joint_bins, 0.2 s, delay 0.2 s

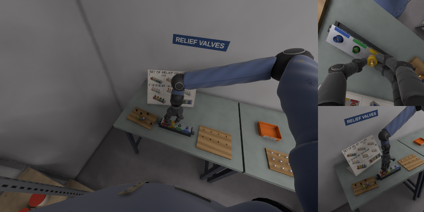R joints 87 25 -111 113 -71 -11 71, 615 -43 76, 0 0 -100, -27 96 0, 19, tips 0 -21 176, 15 21 178, -15 20 178. Torso joints 865. Base. Camera 134 5 826, 63 8 -77, 12 -99 0

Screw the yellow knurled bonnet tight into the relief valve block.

129 128 127 129 129 129 108 30 128 121 130 128 134 130 128 135 130 128 128 128 128
